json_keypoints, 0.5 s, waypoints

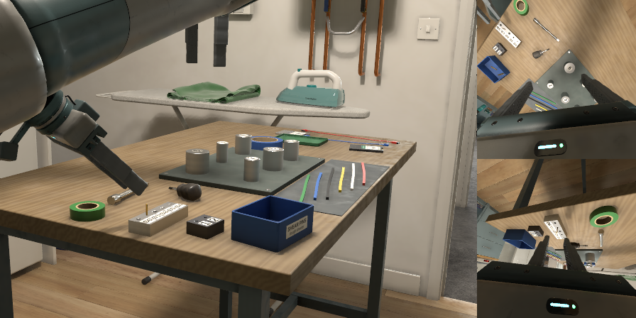R 397 165 84, 71 12 -70, -18 98 0, 38. L 633 386 276, 0 0 -100, 0 100 0, 128. Camera 132 -682 326, 47 85 -22, 88 -48 3
{"right": {"points": [312.5, 149.9, 167.5, 402.4, 136.4, 84.1, 392.3, 193.2, 83.9]}, "left": {"points": [633.3, 386.5, 395.9, 632.9, 460.3, 275.8, 633.1, 312.3, 276.1]}}

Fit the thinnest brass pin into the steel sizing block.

{"right": {"points": [304.2, 147.9, 238.2, 384.0, 132.8, 145.2, 373.7, 189.6, 145.2]}, "left": {"points": [633.2, 386.1, 396.0, 633.0, 460.0, 275.9, 633.1, 312.0, 276.0]}}
